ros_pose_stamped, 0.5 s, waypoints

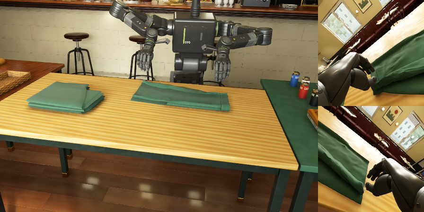R 534 -287 870, 32 -5 -94, 93 -17 33, 12, tips 15 34 124, 21 61 125, 4 61 125, -12 62 121, -27 64 109. L 680 82 876, 37 -6 -93, -91 17 -38, 13, tips 16 -34 123, 21 -62 125, 4 -63 125, -12 -62 121, -28 -64 109. Base. Camera 2035 -177 1339, -91 -2 -42, -4 100 2
right_pose: {position: {x: 0.5340, y: -0.2869, z: 0.8702}, orientation: {x: 0.758, y: 0.631, z: 0.110, w: 0.125}}
right_gripper: {position: 0.0120}
right_thumb: {thumb_x: 0.0155, thumb_y: 0.0340, thumb_z: 0.1237}
right_index: {index_x: 0.0213, index_y: 0.0610, index_z: 0.1249}
right_middle: {middle_x: 0.0043, middle_y: 0.0611, middle_z: 0.1250}
right_ring: {ring_x: -0.0124, ring_y: 0.0616, ring_z: 0.1213}
right_little: {little_x: -0.0272, little_y: 0.0638, little_z: 0.1091}
left_pose: {position: {x: 0.6804, y: 0.0825, z: 0.8757}, orientation: {x: -0.627, y: 0.755, z: -0.143, w: 0.129}}
left_gripper: {position: 0.0128}
left_thumb: {thumb_x: 0.0158, thumb_y: -0.0345, thumb_z: 0.1231}
left_index: {index_x: 0.0206, index_y: -0.0619, index_z: 0.1248}
left_middle: {middle_x: 0.0039, middle_y: -0.0628, middle_z: 0.1250}
left_ring: {ring_x: -0.0125, ring_y: -0.0615, ring_z: 0.1214}
left_little: {little_x: -0.0279, little_y: -0.0638, little_z: 0.1090}
base: {forward: 0.0000, left: 0.0000, turn_left: 0.000}

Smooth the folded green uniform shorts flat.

right_pose: {position: {x: 0.5915, y: -0.2612, z: 0.8626}, orientation: {x: 0.783, y: 0.617, z: 0.053, w: 0.059}}
right_gripper: {position: 0.0106}
right_thumb: {thumb_x: 0.0151, thumb_y: 0.0335, thumb_z: 0.1247}
right_index: {index_x: 0.0206, index_y: 0.0601, index_z: 0.1259}
right_middle: {middle_x: 0.0039, middle_y: 0.0605, middle_z: 0.1254}
right_ring: {ring_x: -0.0124, ring_y: 0.0604, ring_z: 0.1213}
right_little: {little_x: -0.0270, little_y: 0.0633, little_z: 0.1091}
left_pose: {position: {x: 0.7055, y: 0.0136, z: 0.8664}, orientation: {x: -0.613, y: 0.784, z: -0.070, w: 0.064}}
left_gripper: {position: 0.0066}
left_thumb: {thumb_x: 0.0154, thumb_y: -0.0384, thumb_z: 0.1229}
left_index: {index_x: 0.0211, index_y: -0.0588, index_z: 0.1244}
left_middle: {middle_x: 0.0039, middle_y: -0.0590, middle_z: 0.1246}
left_ring: {ring_x: -0.0125, ring_y: -0.0611, ring_z: 0.1214}
left_little: {little_x: -0.0278, little_y: -0.0635, little_z: 0.1090}
base: {forward: 0.0001, left: 0.0000, turn_left: 0.000}
